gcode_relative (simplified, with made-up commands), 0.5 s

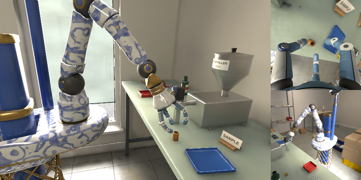R 412 -315 73, 37 -34 -86, -27 -93 25, 56, tips 0 -36 147, 32 18 146, -31 18 146. Base. Camera 16 -754 396, 42 86 -30, 90 -43 2

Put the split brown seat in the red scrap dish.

G91 G1 X2.8 Y-2.4 Z-42.6 A-0.3 B-0.4 C0.0 S44.2
M100 (thumb) 0.0 1.9 0.0
M100 (index) -0.3 -0.3 1.0
M100 (middle) 0.2 -1.2 0.0
